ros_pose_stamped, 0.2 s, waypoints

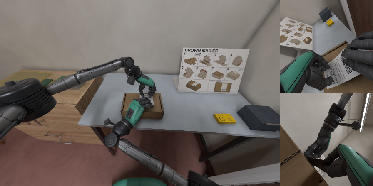R 462 -36 103, 57 -72 -39, 48 -10 87, 0, tips 16 40 125, 21 51 126, 4 53 125, -13 48 122, -28 50 110. L 542 -40 88, 0 2 -100, -10 100 2, 25, tips 15 -26 125, 21 -66 125, 4 -66 124, -13 -68 121, -28 -70 109. Base. Head 0 34. Camera 155 0 471, 73 0 -69, 0 -100 0
right_pose: {position: {x: 0.4622, y: -0.0356, z: 0.1031}, orientation: {x: 0.734, y: 0.398, z: 0.098, w: 0.542}}
right_gripper: {position: 0.0000}
right_thumb: {thumb_x: 0.0155, thumb_y: 0.0400, thumb_z: 0.1245}
right_index: {index_x: 0.0208, index_y: 0.0509, index_z: 0.1257}
right_middle: {middle_x: 0.0041, middle_y: 0.0532, middle_z: 0.1245}
right_ring: {ring_x: -0.0126, ring_y: 0.0479, ring_z: 0.1221}
right_little: {little_x: -0.0275, little_y: 0.0501, little_z: 0.1095}
left_pose: {position: {x: 0.5423, y: -0.0400, z: 0.0876}, orientation: {x: -0.048, y: 0.999, z: 0.010, w: 0.000}}
left_gripper: {position: 0.0249}
left_thumb: {thumb_x: 0.0151, thumb_y: -0.0257, thumb_z: 0.1245}
left_index: {index_x: 0.0210, index_y: -0.0655, index_z: 0.1249}
left_middle: {middle_x: 0.0042, middle_y: -0.0657, middle_z: 0.1244}
left_ring: {ring_x: -0.0125, ring_y: -0.0682, ring_z: 0.1214}
left_little: {little_x: -0.0277, little_y: -0.0699, little_z: 0.1090}
base: {forward: 0.0000, left: 0.0000, turn_left: 0.000}
head: {pan: -0.002, tilt: 0.601}

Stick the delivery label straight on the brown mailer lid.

right_pose: {position: {x: 0.4630, y: -0.0357, z: 0.1029}, orientation: {x: 0.734, y: 0.398, z: 0.097, w: 0.541}}
right_thumb: {thumb_x: 0.0171, thumb_y: 0.0470, thumb_z: 0.1224}
right_index: {index_x: 0.0204, index_y: 0.0502, index_z: 0.1255}
right_middle: {middle_x: 0.0043, middle_y: 0.0507, middle_z: 0.1235}
right_little: {little_x: -0.0275, little_y: 0.0500, little_z: 0.1095}
left_pose: {position: {x: 0.5424, y: -0.0378, z: 0.0777}, orientation: {x: -0.047, y: 0.999, z: 0.016, w: -0.002}}
left_gripper: {position: 0.0285}
left_thumb: {thumb_x: 0.0153, thumb_y: -0.0260, thumb_z: 0.1245}
left_index: {index_x: 0.0211, index_y: -0.0684, index_z: 0.1259}
left_middle: {middle_x: 0.0041, middle_y: -0.0700, middle_z: 0.1260}
left_ring: {ring_x: -0.0125, ring_y: -0.0687, ring_z: 0.1214}
left_little: {little_x: -0.0277, little_y: -0.0698, little_z: 0.1090}
base: {forward: -0.0002, left: 0.0000, turn_left: 0.000}
